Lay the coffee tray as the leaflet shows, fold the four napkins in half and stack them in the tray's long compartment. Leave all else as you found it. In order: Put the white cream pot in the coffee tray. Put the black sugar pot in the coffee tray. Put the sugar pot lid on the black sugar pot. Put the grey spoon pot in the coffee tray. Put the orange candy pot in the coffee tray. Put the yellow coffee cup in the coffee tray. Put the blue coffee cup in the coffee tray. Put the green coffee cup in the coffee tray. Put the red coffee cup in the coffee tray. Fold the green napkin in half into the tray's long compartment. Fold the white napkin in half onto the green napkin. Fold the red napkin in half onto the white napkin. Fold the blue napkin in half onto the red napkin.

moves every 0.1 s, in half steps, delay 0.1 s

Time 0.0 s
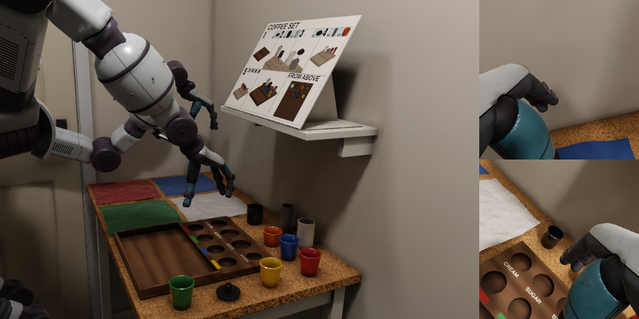C515 R480600524500600500571500570119t521486652i530630654m506630655e400466454 L463576663499600500429500429119t521513652i530370654m506370654e366604647

hold
E503490
E511465
E520431
E529403
E532392
E529403
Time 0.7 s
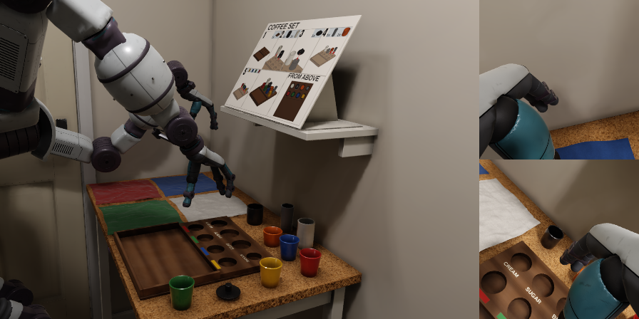C515 R480600524500600500571500570119t521486652i530630654m506630655e400466454 L463576663499600500429500429119t521513652i530370654m506370654e366604647

E520433
hold
hold
hold
hold
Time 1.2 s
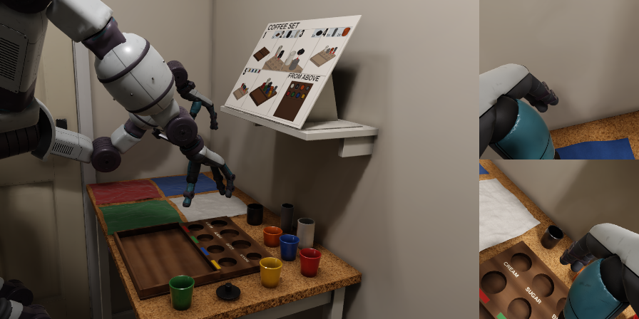C515 R480600524500600500571500570119t521486652i530630654m506630655e400466454 L463576663499600500429500429119t521513652i530370654m506370654e366604647

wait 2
E499502
E486517
E462545
E436576
E420594
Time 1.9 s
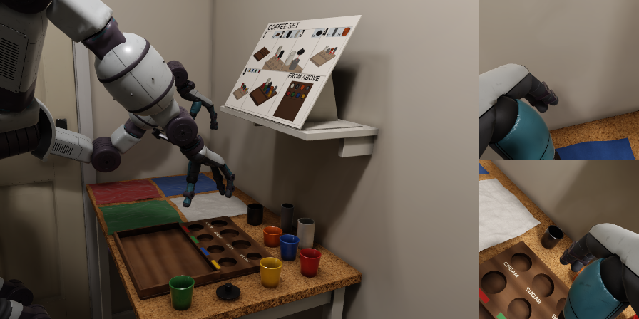C515 R480600524500600500571500571119t521486652i530630654m506630655e400466454 L463576663499600500429500429119t521513652i530370654m506370654e366604647

E424590
E446564
hold
hold
hold
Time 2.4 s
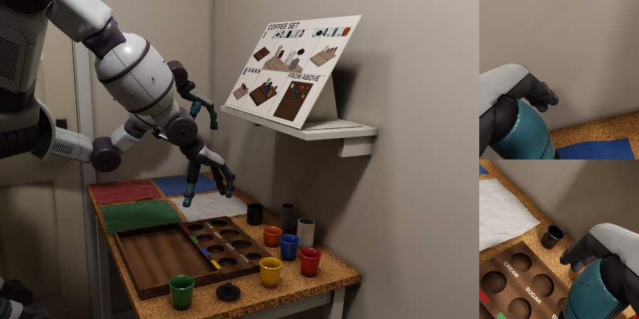C515 R480600524500600500571500571119t521486652i530630654m506630655e400466454 L463576663499600500429500429119t521513652i530370654m506370654e366604647

hold
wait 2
R504500500500498498500t500501500i500499500m500499500
R510502501500496496500t500504501i500496501m500495500
R516502502497492492500t500508501i500492501m500492500
R520502502497490490500t500510501i500490501m500490500
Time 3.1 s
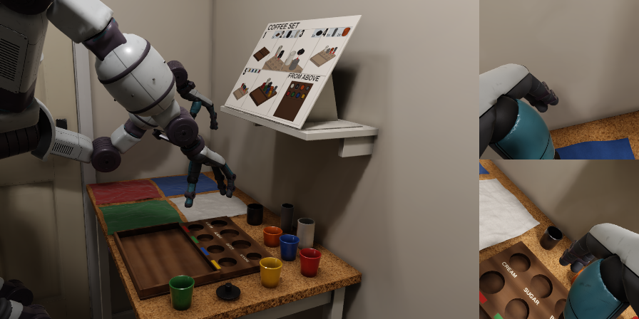C515 R482600524503600499569499572114t521491653i530625655m506626654e401467453 L463576663499600500429500429119t521513652i530370654m506370654e366604647

R526502501497486488500t500511500i500490500m500489500
R532504502496484486500t500510500i500490500m500489500
R540506501496480482500t500506500i500491500m500489500
R546508501493478479500t500509501i500495500m500497500
R549508502493476477500t500502500i500501500m500499500
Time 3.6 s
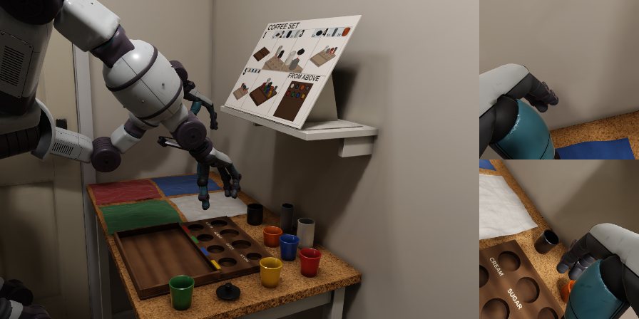C515 R491601524516599497557494582084t522505653i530610655m506610654e406473449 L463576663499600500429500429119t521513652i530370654m506370654e366604647

R551506502493476477500t500503500i500499500m500498500
R551506504493474477500t500507500i500495500m500496500
R553506502493474477500t501519500i500486500m500492500
R553508502493474477500t500499500i500501500m500499500
R553508502495474476500i500504500m500502500
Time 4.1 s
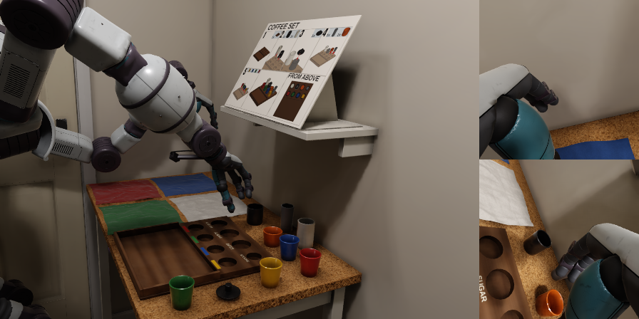C515 R505602525536593496535490593065t522518654i530602655m506605655e412485441 L463576663500600500429500429119t521513652i530370654m506370654e366604647

R553508502495474476500
R552508500495474476500
R552508498493476477500
R552508500493476477500e519598453
R552506500493476475500
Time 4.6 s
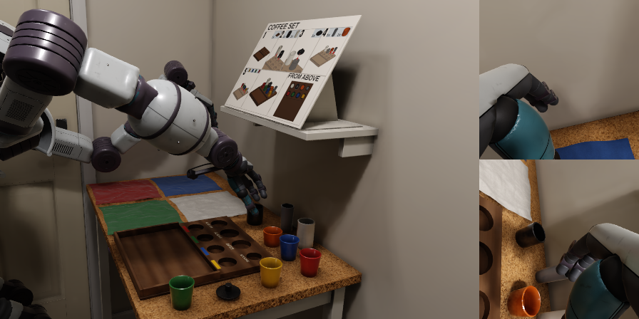C515 R517604525552585501514490599080t521508654i530608655m506608654e416502431 L463576663500600500429500429119t521513652i530370654m506370654e366604647

R552508500493474477500
R552508498493476477500
R548508500493478479500
R542506501494480481500
R536506502494482485500
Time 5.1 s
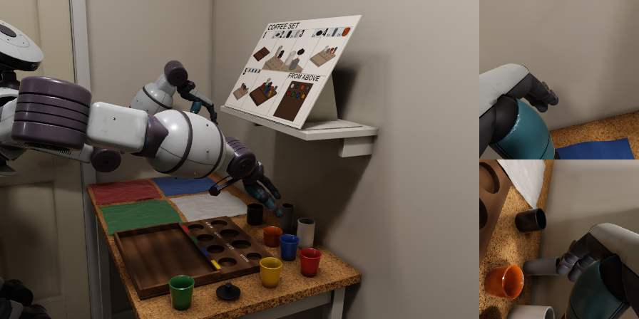C515 R531605525568573510489496599080t521508654i530608655m506608654e421531422 L463576663499600500429500429119t521513652i530370654m506370654e366604647

R530506500496486486500
R524504499497490488500
R518502498497492492500
R512502499497494494500
hold
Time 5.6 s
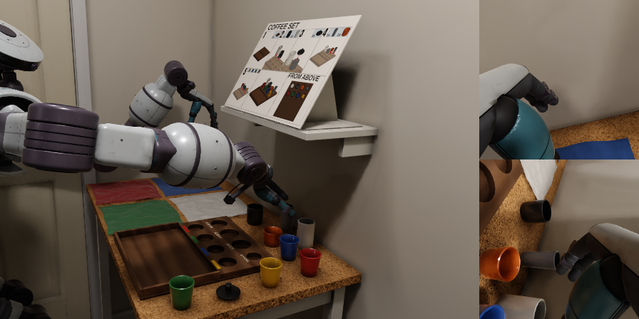C515 R537606526572567515480500598080t521508654i530608655m506608654e424539422 L463576663499600500429500429119t521513652i530370654m506370654e366604647

R502500500
hold
R500500500
hold
R502504502
R506510501
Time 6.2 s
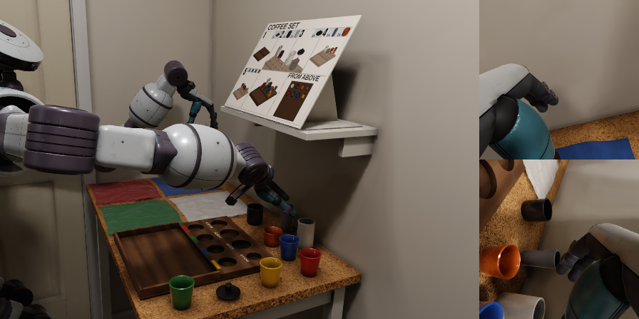C515 R538606526573567515479500598080t521508654i530608655m506608654e424539422 L463576663499600500429500429119t521513652i530370654m506370654e366604647

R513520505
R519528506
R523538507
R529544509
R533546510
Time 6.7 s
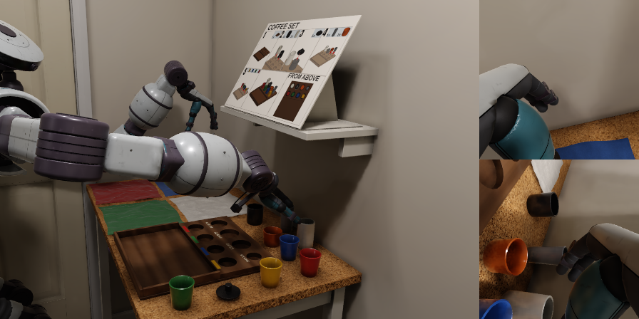C515 R543614527573567515479500598080t521508654i530608655m506608654e428544425 L463576663499600500429500429119t521513652i530370654m506370654e366604647

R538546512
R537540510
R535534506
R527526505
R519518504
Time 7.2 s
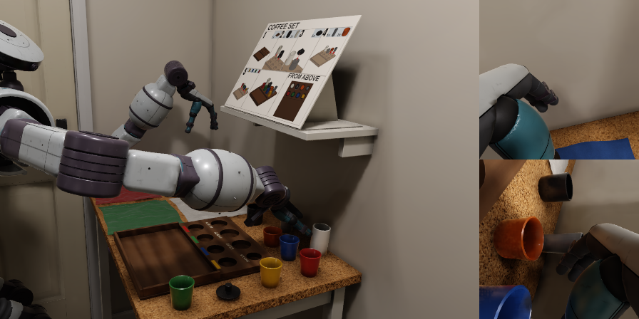C515 R551623529572567515479500598080t522508654i530608655m506608654e435553430 L463576663499600500429500429119t521513652i530370654m506370654e366604647

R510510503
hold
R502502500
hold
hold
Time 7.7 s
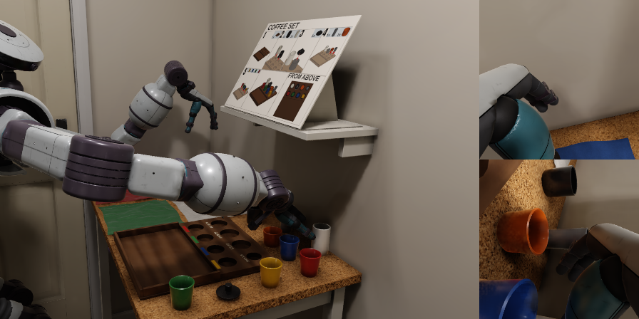C515 R553625530573567515479500598080t522507654i530608655m506608654e436554431 L463576663499600500429500429119t521513652i530370654m506370654e366604647

R498498500
R494494501
R490488497
R481482496
R479478490
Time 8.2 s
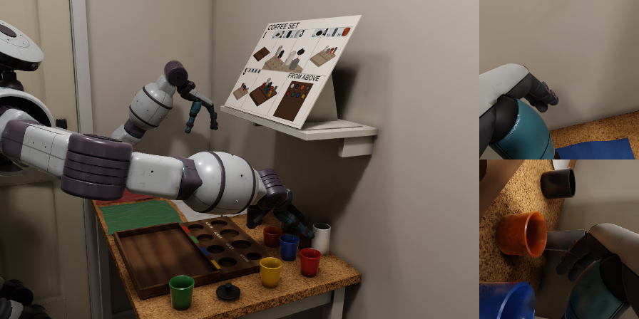C515 R551623529573567515479500598080t522507654i530608655m506608654e435553431 L463576663499600500429500429119t521513652i530370654m506370654e366604647

R487476479500494500500
R502478468500488500500
R517482460500482500500
R527488459500482502500
R532494464500482502500
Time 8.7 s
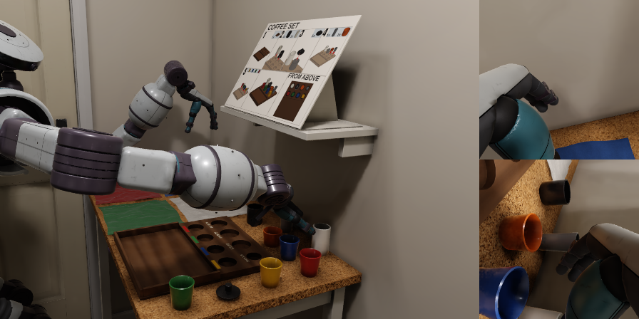C515 R552618522571567523469500595080t522507654i530608655m506608654e433550428 L463576663500600500429500429119t521513652i530370654m506370654e366604647

R535502472500486500500
R535516488500490500500
R535528504
R532530512
R527528511
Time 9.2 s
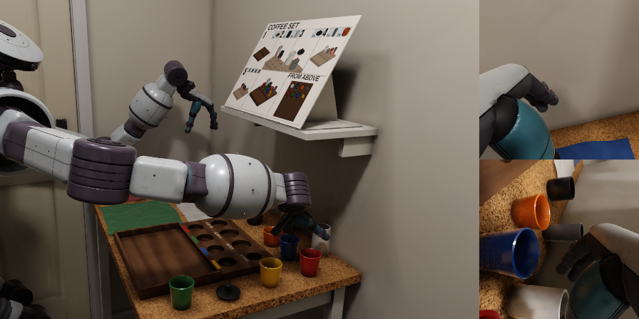C515 R560621520568567529462499592080t522507654i530608655m506608654e438557434 L463576663499600500429500429119t521513652i530370654m506370654e366604647

R521520508
R513514505
R506506503
hold
hold
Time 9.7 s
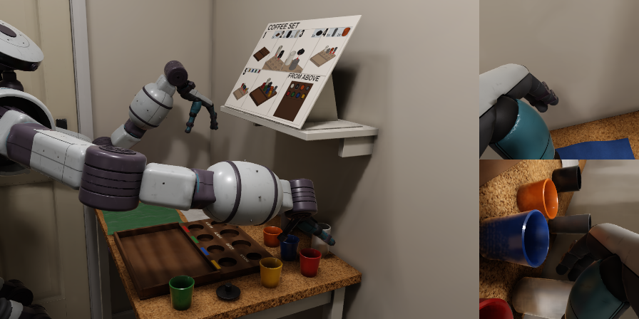C515 R563624521569567528462500593080t522507654i530608655m506608654e440560437 L463576663499600500429500429119t521513652i530370654m506370654e366604647

hold
Rt500503500i500498500m500497500
Rt500507500i500495500m500493500
Rt500510500i500491500m500490500
Rt500511500i500490500m500489500
Rt500510500i500489500m500489500
Rt500509500i500489500m500489500
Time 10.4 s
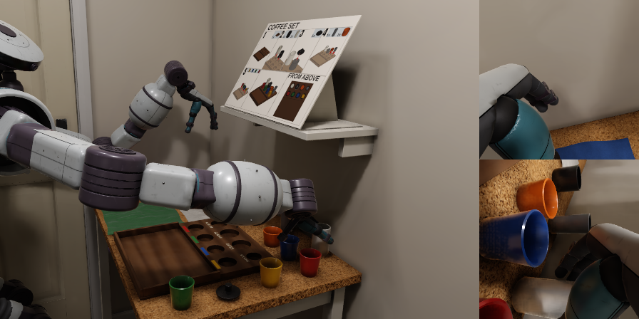C515 R563624521569567528462500593058t522518654i530598655m506597655e440560437 L463576663499600500429500429119t521513652i530370654m506370654e366604647

Rt500509500i500489500m500489500
Rt500509500i500494500m500499500
Rt500502499i500498499m500500499
Rt500508498i500495498m500498498
Rt501512497i500491497m500495498
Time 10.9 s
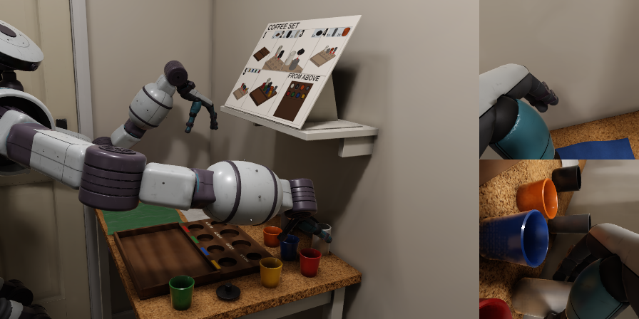C515 R563624521569567528462500593047t522523654i530591655m506591655e440560437 L463576663499600500429500429119t521513652i530370654m506370654e366604647

Rt501513498i500491498
Rt501514497i500490498m500494499
Rt501514498
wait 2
R498492500
R496484500
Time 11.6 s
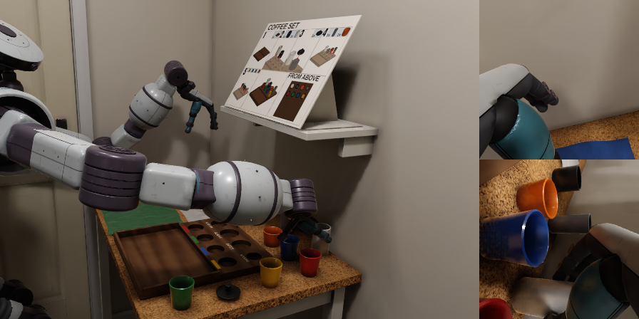C515 R563624521569567528462500593045t522523653i530589654m506589654e440560437 L463576663499600500429500429119t521513652i530370654m506370654e366604647

R494470503
R490462503
R485452506
R477450509
R462458517
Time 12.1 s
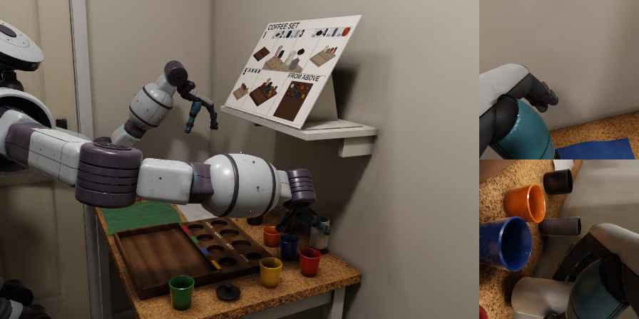C515 R561616522569567528463500593045t522523653i530589654m506589654e438556434 L463576663499600500429500429119t521513652i530370654m506370654e366604647

R447468524
R433476532e468472468
R427478533502502500500e468476468
R422486535502504500500e466470470
R418494538500506500500e469466473
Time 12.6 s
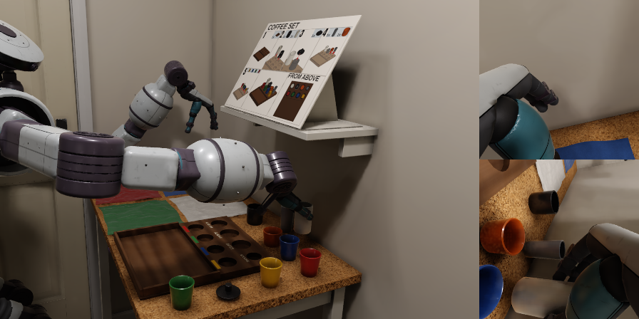C515 R546609529569567527464500593045t522523653i530589654m506589654e430549426 L463576663499600500429500429119t521513652i530370654m506370654e366604647

R416502538500506500500
R416498540500508500500
R416500538500508502500
R416500538500508502500
R420500536502506500500e484448498
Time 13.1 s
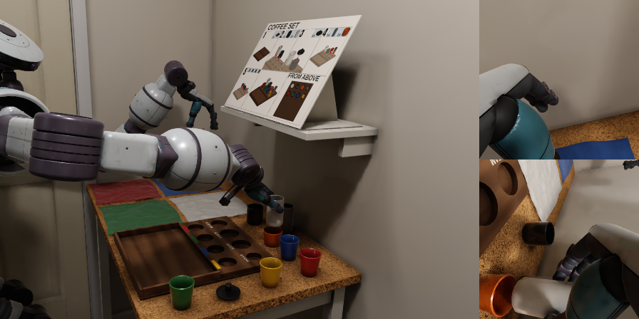C515 R525609538571567522471500596045t522523653i530589654m506589654e424538422 L463576663499600500429500429119t521513652i530370654m506370654e366604647

R422500535500506500500e486444502
R431498532500506502500e493450509
R443498529500504502500e495464507
R450500524502504502500e494494497
R448502524502504500500
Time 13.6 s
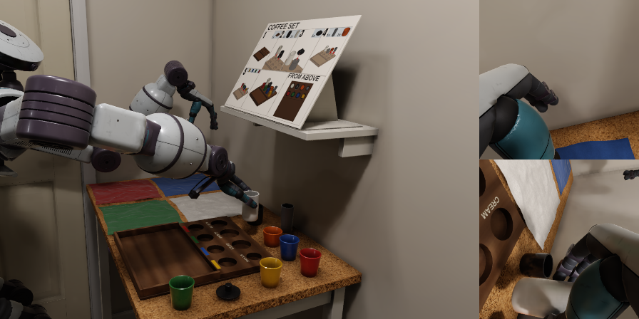C515 R509609545572567518476501597045t522523653i530589654m506589654e422527423 L463576663499600500429500429119t521513652i530370654m506370654e366604647

R441502527502504500500
R435504532500504500500
R435508532
R441512529
R448516524e501538492
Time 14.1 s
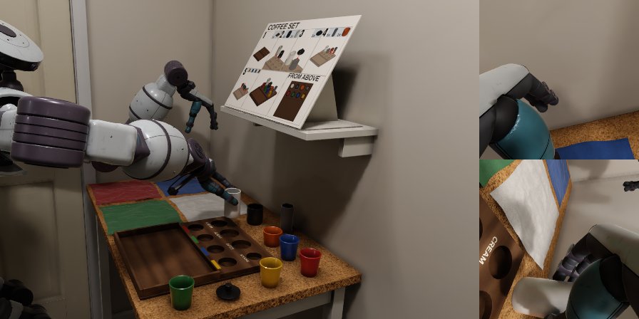C515 R495610552573567516479500598045t522523653i530589654m506589654e420536420 L463576663499600500429500429119t521513652i530370654m506370654e366604647

R460518519e504540496
R475524511e504538498
R487530506e504530498
R494526503e504524502
R498518500e502514500
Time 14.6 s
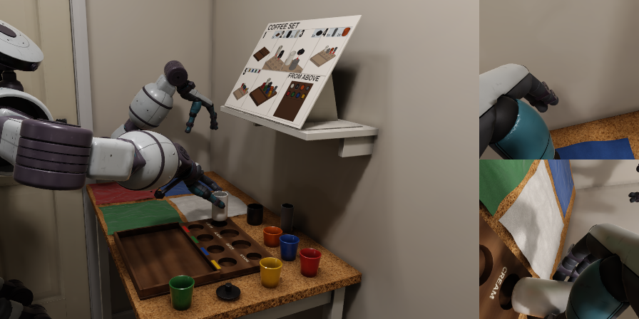C515 R486616556573567516479500598045t522523653i530589654m506589654e421546419 L463576663499600500429500429119t521513652i530370654m506370654e366604647

hold
hold
hold
R500504502
R500510502
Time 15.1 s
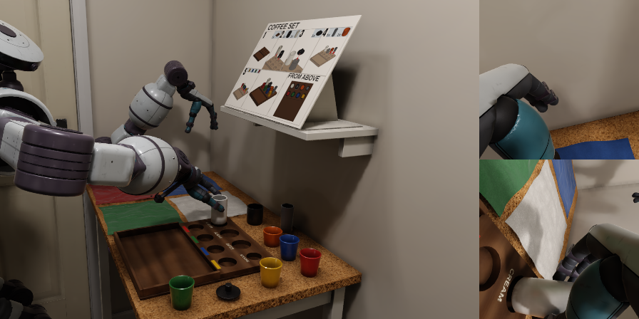C515 R486618556573567516479500598045t522523653i530589654m506589654e421547419 L463576663499600500429500429119t521513652i530370654m506370654e366604647

R500514502e502516500
R500512500
R500512500
R498512500
R498512500e500514498
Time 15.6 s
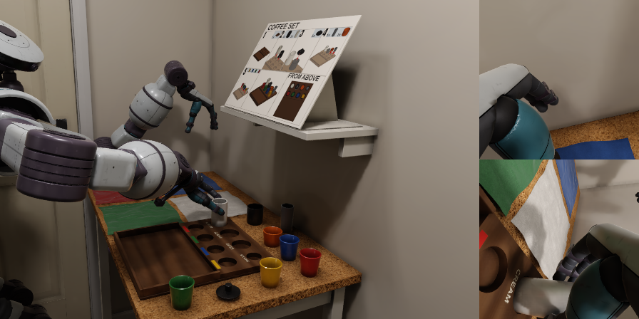C515 R486621556573567516479500598045t522523653i530589654m506589654e422550419 L463576663499600500429500429119t521513652i530370654m506370654e366604647

R500510500e500516500
R500506500
hold
hold
hold
Rt501511498i499493499m500496499
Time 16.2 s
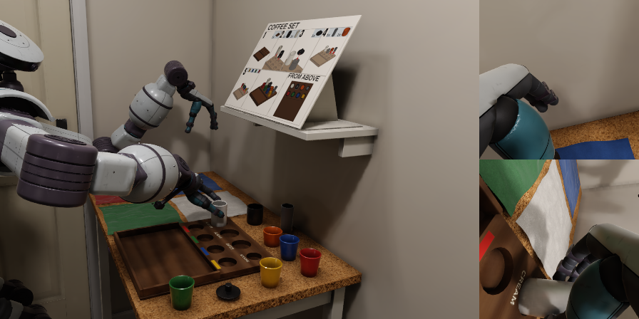C515 R486623556573567516479500598045t522523653i530589654m506589654e422552419 L463576663499600500429500429119t521513652i530370654m506370654e366604647

Rt500504500i500498500m500499500
Rt500499500i500501500m500501500
hold
Rt500499500i500501500m500501500
Ri500501500m500501500
Rt500497500i500503500m500503500
Rt500494500i500507500m500508500
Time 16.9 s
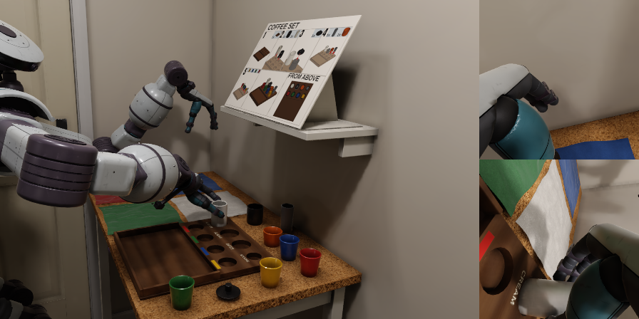C515 R486623556573567516479500598050t521521653i530592654m506591654e422552419 L463576663499600500429500429119t521513652i530370654m506370654e366604647

Rt500495500i500507500
Rt500498500
Rm500502500
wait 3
R498494500t500499500i500502500m500501500
R494488499t500495500i500505500m500505500e493504495
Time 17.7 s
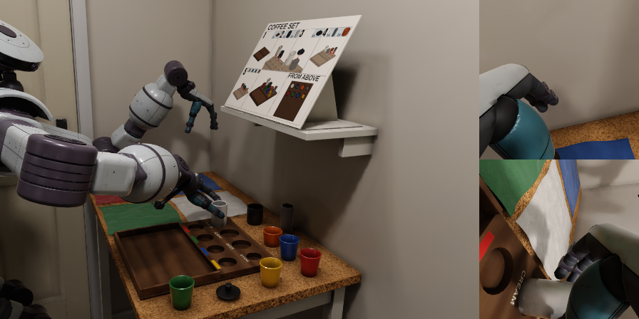C515 R486623556573567516479500598062t521517653i530599654m506599655e422552419 L463576663499600500429500429119t521513652i530370654m506370654e366604647

R488478497t500492500i500508500m500508500e487510489
R483470496t500490500i500510500m500511500e485504490
R481462496t500492500i500508500
R479456496
R481454496
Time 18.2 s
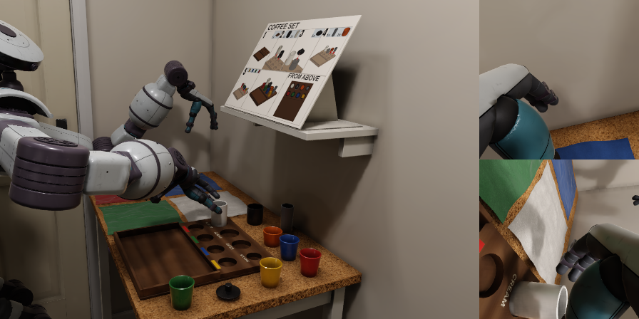C515 R483616555573567516479500598084t521506653i530610655m505611655e418551416 L463576663499600500429500429119t521513652i530370654m506370654e366604647

R483456496
R488464497
R492472497
R494484499
hold
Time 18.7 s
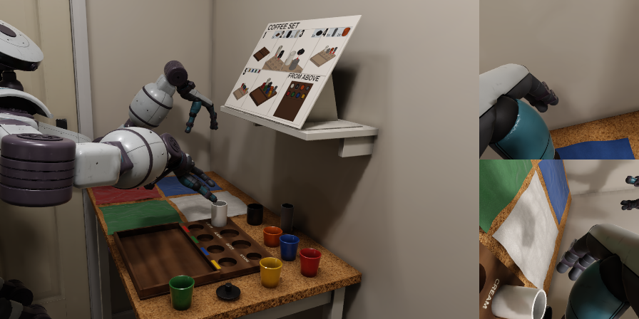C515 R479607555572567516479500598086t521505653i530611654m505611654e415550414 L463576663499600500429500429119t521513652i530370654m506370654e366604647

R500500500
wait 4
R500502498
R500504496500502502500
R499504494501502506500
R499506492501502508500
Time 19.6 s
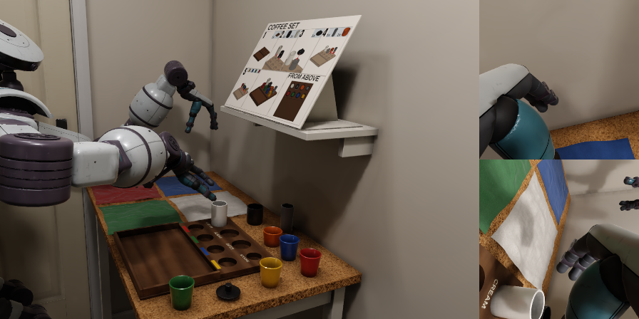C515 R479607554572567515479500598086t521505653i530611654m505611654e415550414 L463576663499600500429500429119t521513652i530370654m506370654e366604647

R499508490501502508500
R499508488501502508500e494486499
R499508488501502510500e494482499
R498510486499502512500e494480497
R498510484501502512500e492482499
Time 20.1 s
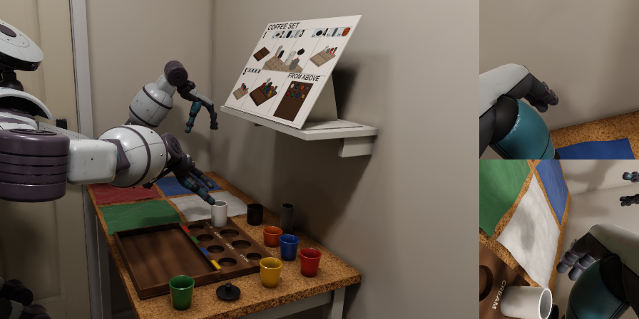C515 R478609551567573515481497598086t521505653i530611654m505611654e413546413 L463576663499600500429500429119t521513652i530370654m506370654e366604647

R498508484501504512500e492480497
R498508482502504514500e492478499
R498508482502504516500e492476499
R500506482504506516500e490472497
R502504482504506516500e490470497
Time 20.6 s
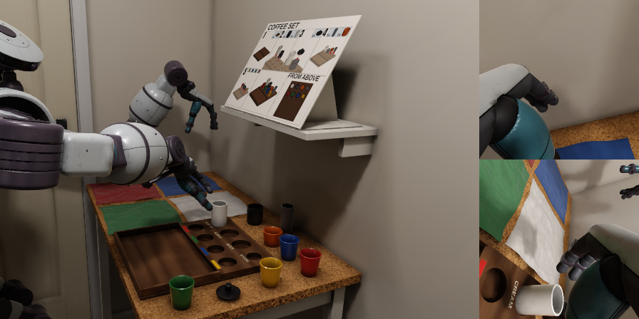C515 R477611547559579514484494599086t521505653i530611654m505611654e411542412 L463576663499600500429500429119t521513652i530370654m506370654e366604647

R502502482504508516500e492468501
R504502481506508517500e490466499
R504498483506508517500e492462503
R506496483506508515500e493460505
R508494485506510515500e495458507
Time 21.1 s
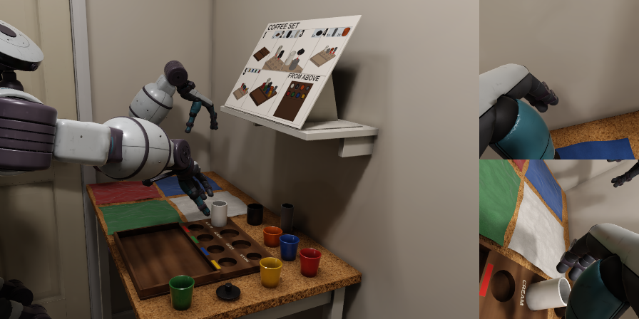C515 R477612543547587514493488599086t521505653i530611654m505611654e409532413 L463576663499600500429500429119t521513652i530370654m506370654e366604647

R510492485506512515500e495454511
R512488486506512515500e498454514
R515486490508512515500e498454514
R519486492508514513500e500454516
R521484493508514513500e502452520
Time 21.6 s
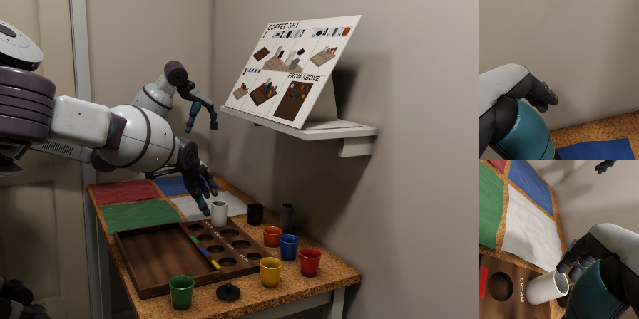C515 R480609539537592515505482598086t521505653i530611654m505611654e408520416 L463576663499600500429500429119t521513652i530370654m506370654e366604647

R524482495507514511500e503450522
R526480497507516511500e505450526
R528480501507516511500e507450527
R530478502507516509500e510450531
R531480506507516509500e512450535
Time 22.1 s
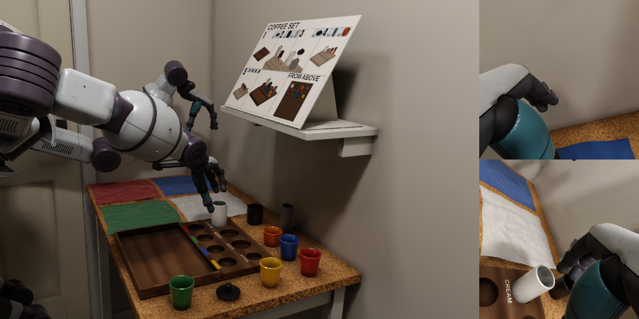C515 R486605539529594517520477595086t521505653i530611654m505611654e410508422 L463576663499600500429500429119t521513652i530370654m506370654e366604647

R533480508507518507500e515452539
R535482510507518507500e517456542
R536484514507518507500e517456542
R538484516505518505500e520458546
R537486520505518505500e522460548
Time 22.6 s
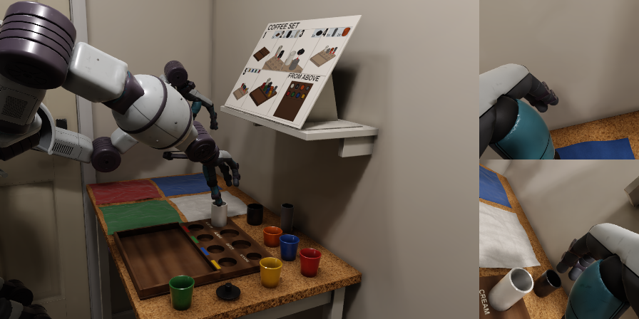C515 R494600541525595518536474590086t521505653i530611654m505611654e414496433 L463576663499600500429500429119t521513652i530370654m506370654e366604647

R537488522505516505500e524464550
R535492524505516505500
R533496526503516506500
R533498526502518504500
R532500528502518504500
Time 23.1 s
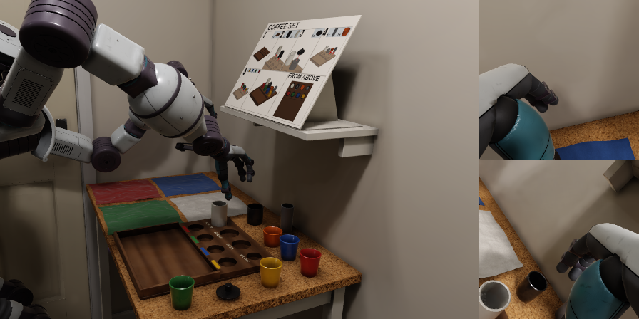C515 R503598547523596517550474583086t521505653i530611654m505611654e420488446 L463576663499600500429500429119t521513652i530370654m506370654e366604647

R530504529502516504500
R528506531501514506500
R526510531501514506500e526488551
R524512531500514504500e526492549
R520516530500514504500e526496545
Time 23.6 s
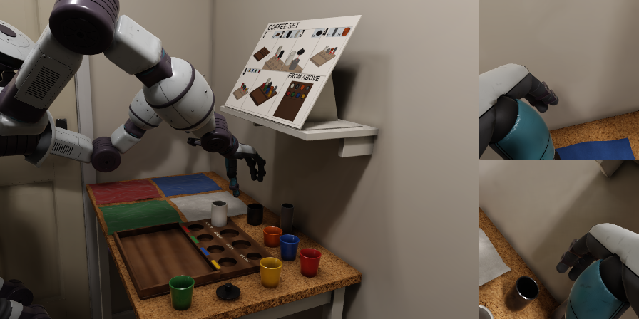C515 R510599555520597515562476575086t521505653i530611654m505611654e427484460 L463576663499600500429500429119t521513652i530370654m506370654e366604647

R518514530498514504500e526494547
R514518531499512506500e526496545
R513520529499512506500
R511522527500510504500
R509520527498510504500e520504536
